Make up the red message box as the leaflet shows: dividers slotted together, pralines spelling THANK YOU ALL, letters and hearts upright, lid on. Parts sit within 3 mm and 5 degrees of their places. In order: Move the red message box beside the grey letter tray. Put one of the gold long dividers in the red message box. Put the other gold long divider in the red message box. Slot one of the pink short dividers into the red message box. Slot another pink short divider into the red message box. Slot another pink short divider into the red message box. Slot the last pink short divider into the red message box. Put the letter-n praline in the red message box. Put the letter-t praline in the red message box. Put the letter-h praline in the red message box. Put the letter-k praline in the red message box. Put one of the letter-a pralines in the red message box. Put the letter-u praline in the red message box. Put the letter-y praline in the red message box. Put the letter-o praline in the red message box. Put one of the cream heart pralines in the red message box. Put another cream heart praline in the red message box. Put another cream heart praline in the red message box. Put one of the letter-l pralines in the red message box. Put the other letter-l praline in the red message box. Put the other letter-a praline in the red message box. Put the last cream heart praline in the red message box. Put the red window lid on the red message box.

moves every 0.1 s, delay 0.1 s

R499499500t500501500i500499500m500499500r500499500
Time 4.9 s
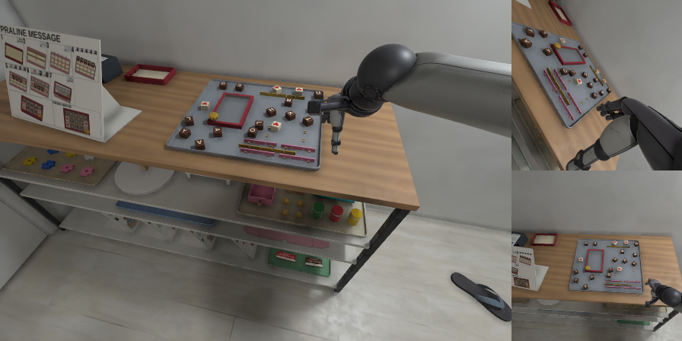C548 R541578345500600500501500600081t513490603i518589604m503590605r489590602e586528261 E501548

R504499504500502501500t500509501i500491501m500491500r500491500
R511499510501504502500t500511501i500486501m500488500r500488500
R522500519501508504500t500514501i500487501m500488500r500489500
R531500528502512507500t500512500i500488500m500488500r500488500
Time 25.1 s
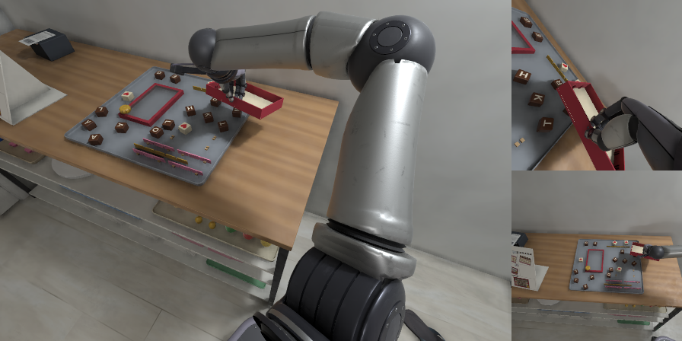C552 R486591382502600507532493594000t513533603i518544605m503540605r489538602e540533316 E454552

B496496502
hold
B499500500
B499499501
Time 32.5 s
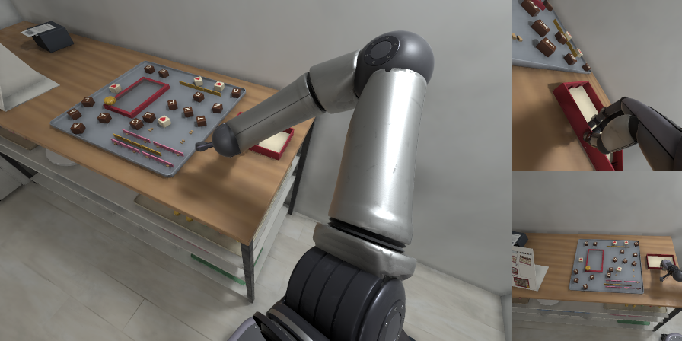C552 R497618368514596525522472594004t512528604i517546605m503544605r488541601e544538318 E454552

R500470499t501498501
R500471499m501502500r501506500
R499476499r502503500
R499482500
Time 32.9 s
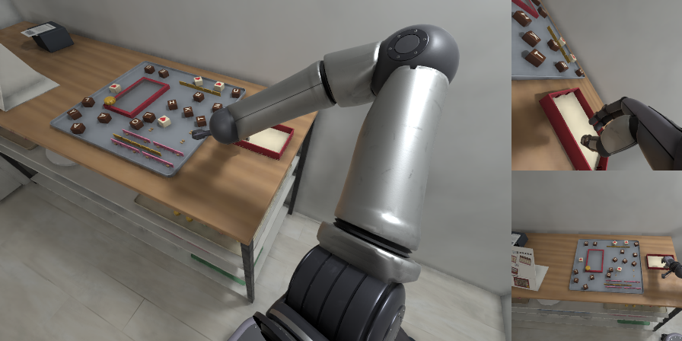C552 R497608368514596525522473594018t512523605i517554605m503554606r488553602e548534315 E454552

R499490500
hold
R500498499
hold
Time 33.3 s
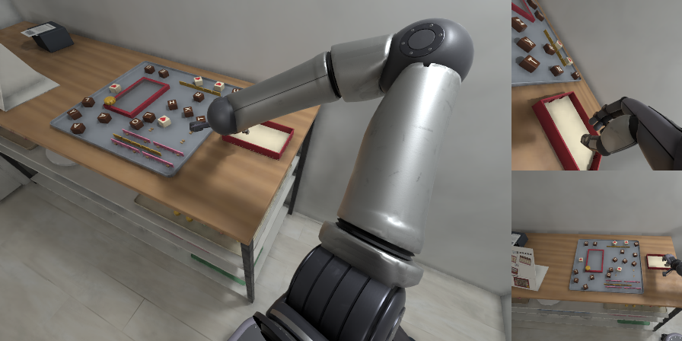C552 R497604368514596525522472594017t513524605i517554605m503554605r489555602e549533313 E454552

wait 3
R499500500
hold
R499500500
hold
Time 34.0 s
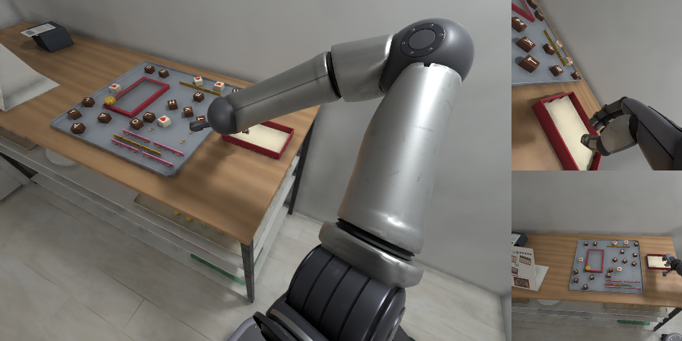C552 R497604368514596525522473594017t513524605i517554605m503554605r489555602e549533313 E454552

hold
Rt500499500i501502500
Rt500492502i500511502m500494495r500496498
Rt500480502i498523502m501484480r501485487
Rt500471499i496529498m501484468r502478471
Rt500474497i496523496m502491468r502483463
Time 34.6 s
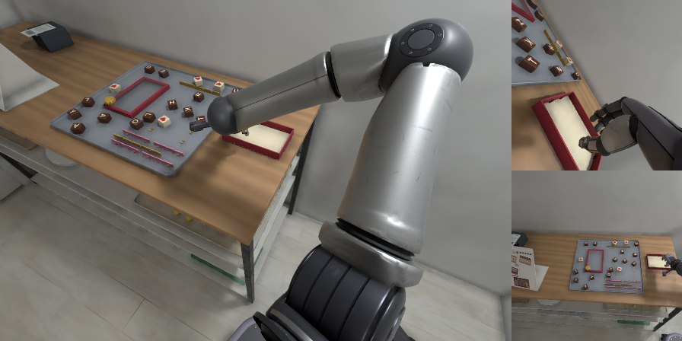C552 R497604369514596525522472594027t513516606i517566608m504546598r490549598e549533313 E454552

Rm501498478r501495471
Rt500492498r500502483
Rm500499495r500501492
Rm500500498r500500496
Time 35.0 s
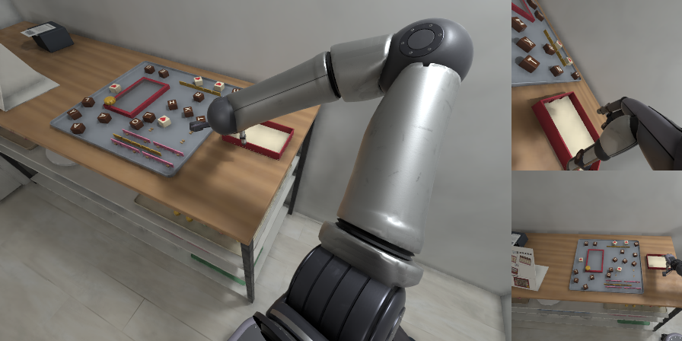C552 R497604369514596525522472594058t513491604i513586605m505537565r491534560e549533313 E454552

R499498499
R499492499e501495501
R499484499e502487501
R500476499e502479500
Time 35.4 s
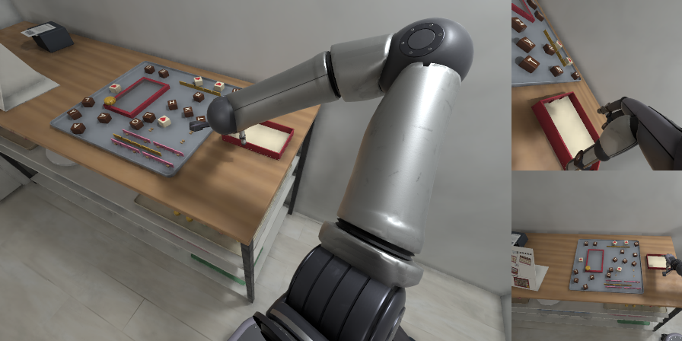C552 R496603368514596525522472594059t513490603i513586605m505537563r491534556e549533313 E454552

R500470499e502475498
R500471499e502475498
R499473499e501476499
R499476499e500477500
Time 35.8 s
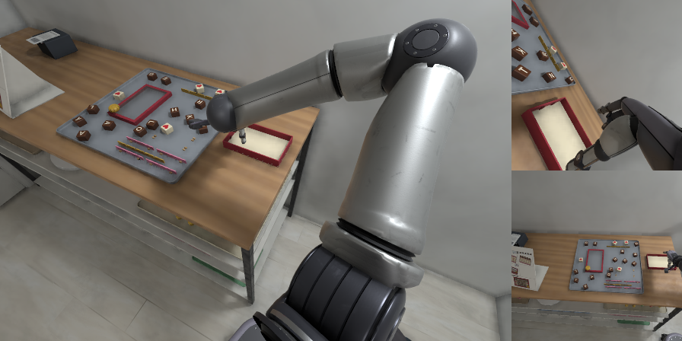C552 R496602368514596525522472594059t513490603i513586605m505537563r491534556e550532313 E454552

R499477499e500477501
R500477499e500476501
R500476499e500475501
R500475499e500475500
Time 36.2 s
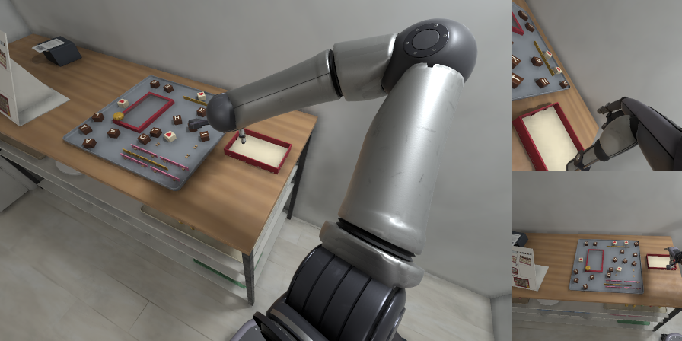C552 R496602368514596525522472594059t513490603i513586605m505537563r491534556e550533313 E454552

R499477499e500477501
R499483499e499481502
Re499489502
hold
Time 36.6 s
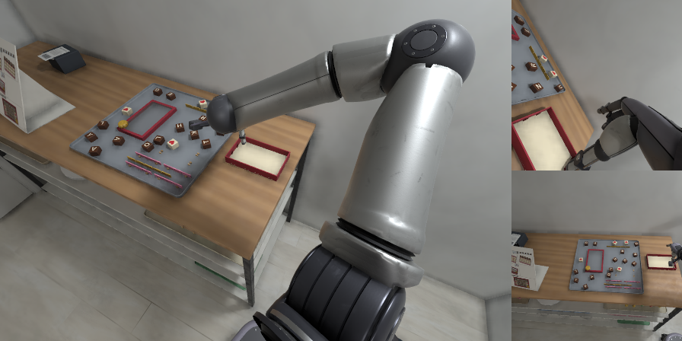C552 R496603368514596525522472594059t513490603i513586605m505537563r491534556e549533313 E454552

hold
hold
hold
R506499507499502501500t500505501i499494500
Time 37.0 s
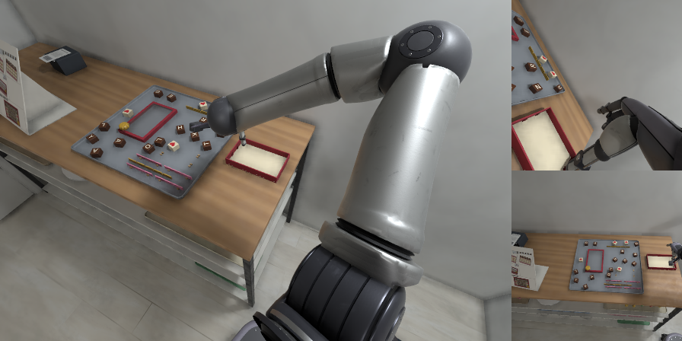C552 R496604368514596525522473594059t513490603i513586605m505537563r491534556e549533313 E454552

R513501517498503502500t500511501i499488500
R523505529497505503500t500514501i500488500
R530511537496507503500t500513500i500488500
R535522543496508503500t500511500i500487500e509522509
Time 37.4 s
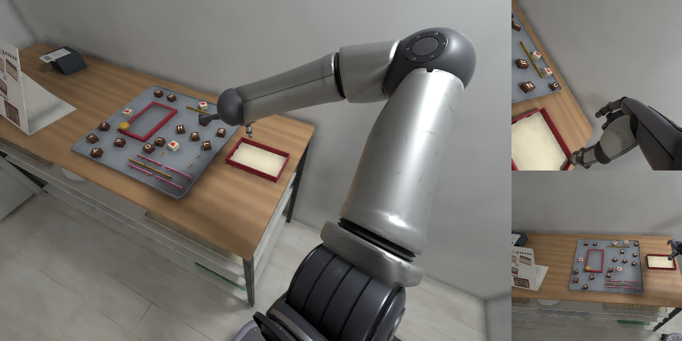C552 R502605376512597521527476593041t513502605i513574605m505537563r491534556e552535314 E454552

R537533547495508504500t500512500i500487500e505528513
R538543548495509505500t500512500i500488500e499531516
R538548548496509505500t500510500i500488500e493532517
R536547544497508504500t500509500i500492500
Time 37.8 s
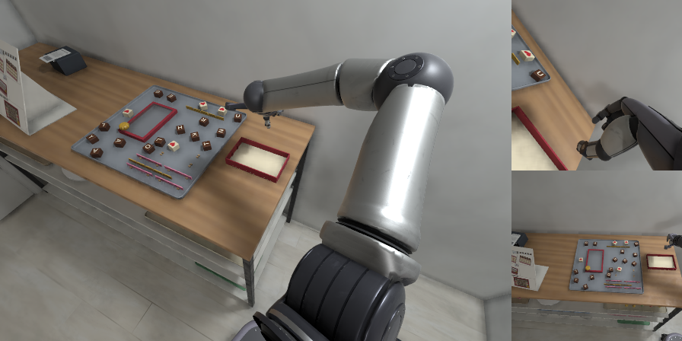C552 R515618392509599513538484591020t513515605i513559605m505537563r491534556e553544317 E454552

R532542539497507504500t500510500i500495500
R525533530498505503500t500504499i501495499m500500499
R518526522499504503500t501516495i503482494m500500498r500500498
R511519515t500503500i500499500m500499500r501500500
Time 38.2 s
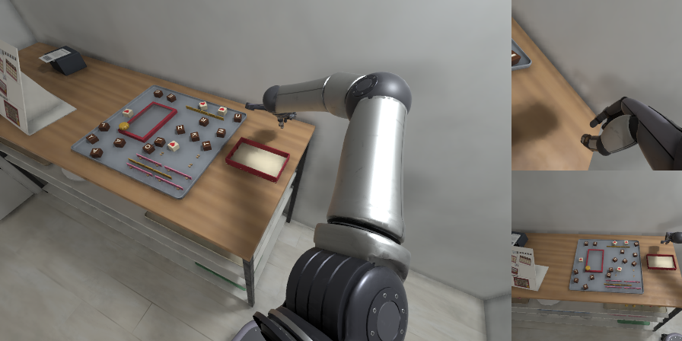C552 R526633406505599508546490588006t513525604i513550605m505537562r491534556e548554323 E454552

R507513509500502501500t501513496i502489496m500500499r500500499
R504507505t499496502i498509503m500500501r500500501
R502503502i499507502
R500501500
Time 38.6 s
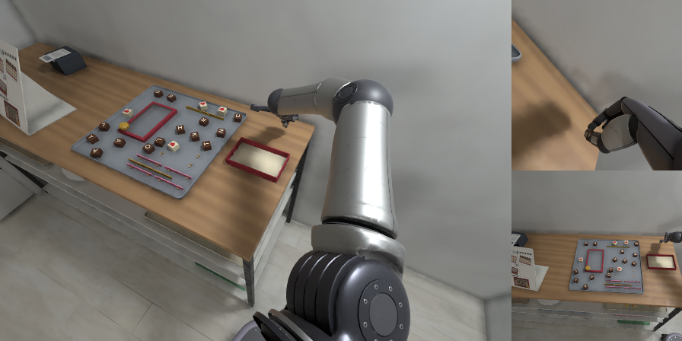C552 R529638409504600508549491587000t513531603i514546604m505537562r492534555e544558325 E454552

hold
hold
hold
B502504498
B508514494
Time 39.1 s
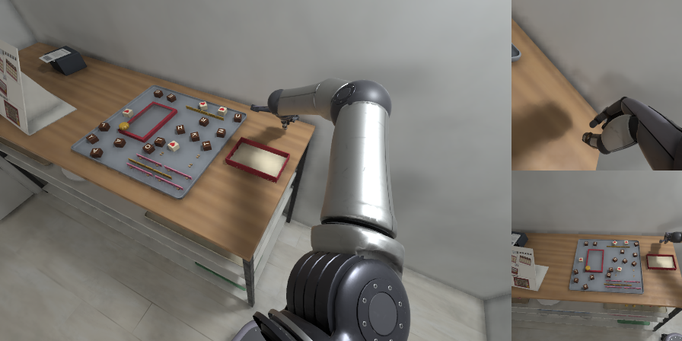C552 R529638410504600508549491587004t512527604i513551605m505537562r492534556e543558326 E454552

R499498499500500500500 B514525489
B516529487
B513523490
B507511495
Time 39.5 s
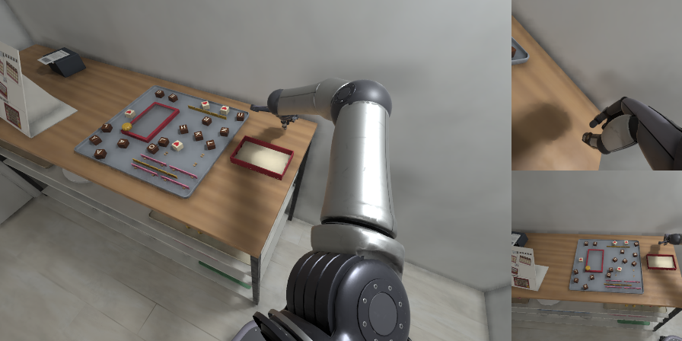C552 R529638409504600508548491587004t512527604i513551605m505537562r492534556e544558326 E454552

B507503499
R504501500 B515504500
B526509500
B536513500
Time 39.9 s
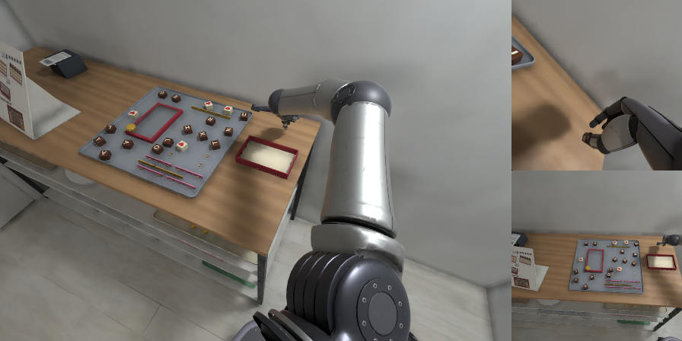C552 R529639410503600508549491587004t512527604i513551605m505537562r492534556e541559326 E454552

B544516500
B551519500
B556521500
B560522500
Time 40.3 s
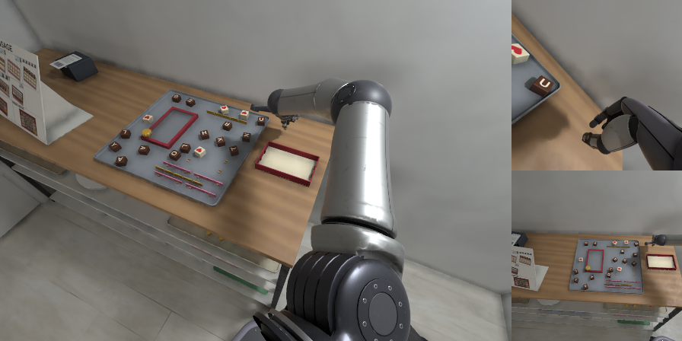C552 R529638410504600508549491587004t512527604i513551605m505537562r492534556e543558326 E454552

B561522500
B561522500
B559521500
B555520500
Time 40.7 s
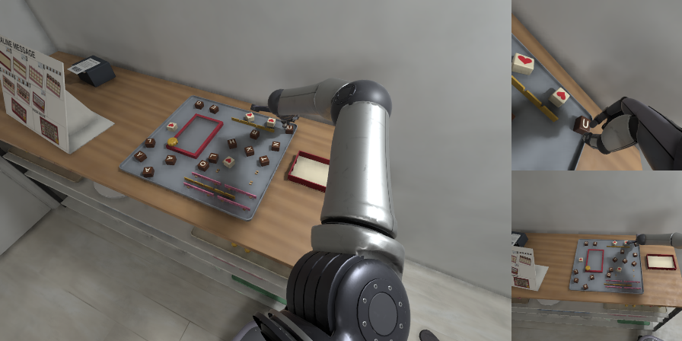C552 R529638409504600508549491587004t512527604i513551605m505537562r492534556e544558326 E454552

B549518500
B542515500
B534512500
B524509499
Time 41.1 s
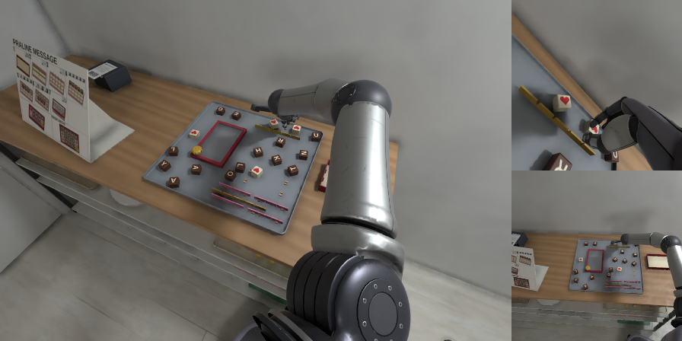C552 R530638409504600508549491587004t512527604i513551605m505537562r492534556e543558326 E454552

B514505499
hold
hold
hold
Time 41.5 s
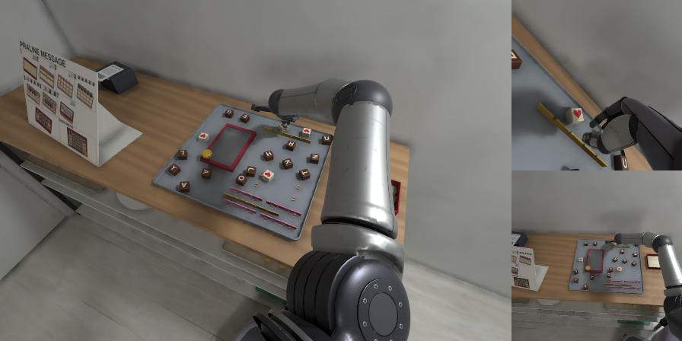C552 R530638409504600508549491587004t512527604i513551605m505537562r492534556e545558325 E454552

hold
hold
R500506498
R502512496
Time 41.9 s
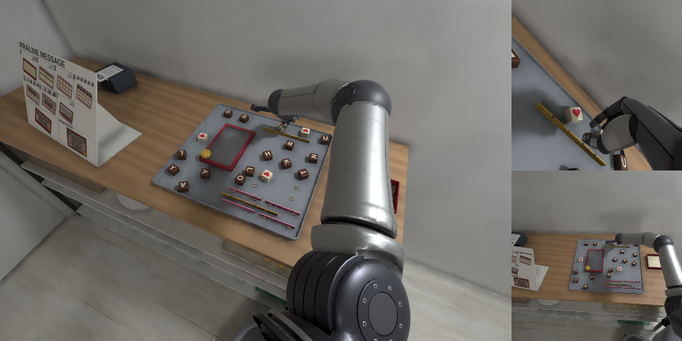C552 R529638410504600508549491587004t512527604i513551605m505537562r492534556e543558326 E454552

R502512496
R501507497
R500502498
hold
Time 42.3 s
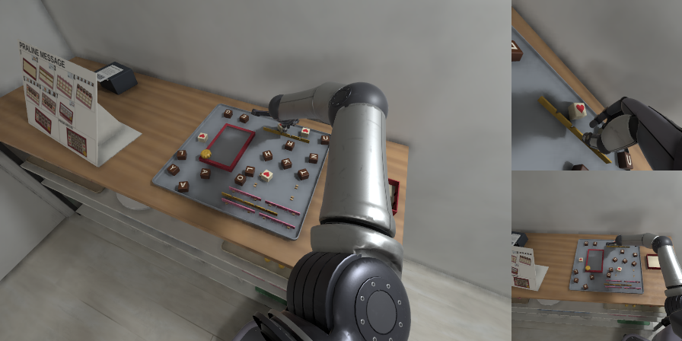C552 R530642409504600508549491587004t512527604i513551605m505537562r492534556e543560326 E454552

R500500499
hold
hold
hold
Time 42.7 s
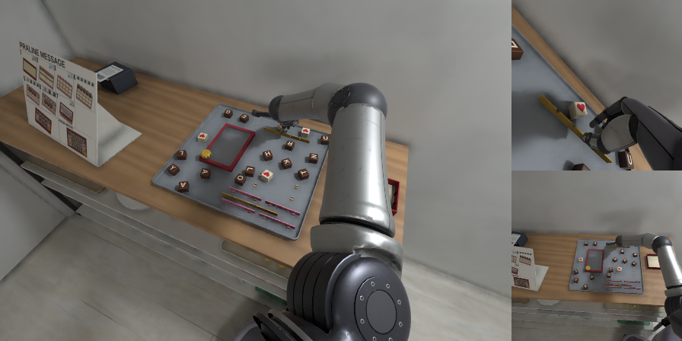C552 R530643409504600508549491587004t512527604i513551605m505537562r492534556e543560326 E454552

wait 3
R500498499
hold
hold
R500499498
hold
hold
R499508499
